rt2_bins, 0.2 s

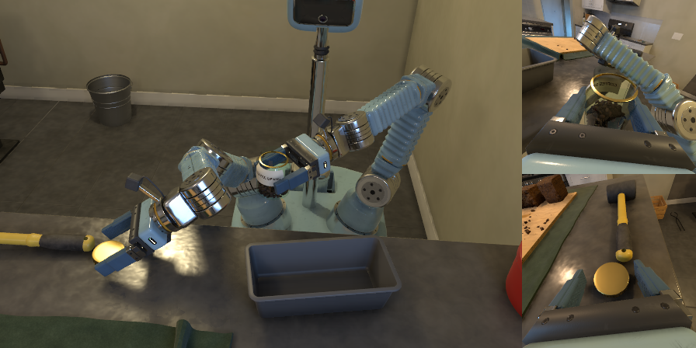R 642 -397 938, 19 -83 -52, -97 -23 0, 86. L 450 -105 990, 55 -81 -21, -82 -57 0, 73. Camera 1254 -51 1585, -80 -7 -59, -9 100 0

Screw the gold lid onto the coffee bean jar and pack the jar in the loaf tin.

0 128 128 128 128 128 128 128 128 128 128 128 128 128 98
